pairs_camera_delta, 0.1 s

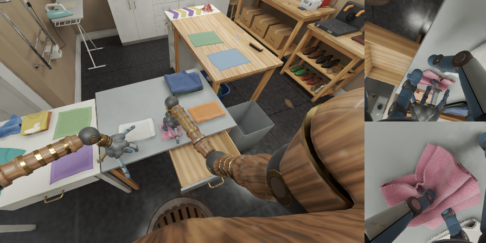R -62 49 1104, 0 55 83, -96 22 -15, 11, tips 0 12 172, 116 0 177, -1 42 177, -115 0 177. L -294 172 890, 39 39 83, -92 20 34, 20, tips 0 20 179, 144 0 159, 0 -20 179, -146 0 157. Base. Head -20 56. Camera 1765, 0 -56 -83

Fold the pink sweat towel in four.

R: position x=+0 y=+3 z=+2 rotation rx=-0.1 ry=+0.3 rz=-0.3 grip=-11 thumb thumb_x=+0 thumb_y=-3 thumb_z=-1 index index_x=+8 index_y=+0 index_z=-4 middle middle_x=+1 middle_y=-22 middle_z=-11 ring ring_x=-8 ring_y=+0 ring_z=-4 | L: position x=+0 y=+0 z=+0 grip=+1 thumb thumb_x=+0 thumb_y=+0 thumb_z=+0 index index_x=+2 index_y=+0 index_z=-1 middle middle_x=+0 middle_y=+0 middle_z=+0 ring ring_x=-1 ring_y=+0 ring_z=+0 | base forward=+0 left=+0 turn_left=+0.0 | head pan=+0.1 tilt=+0.0
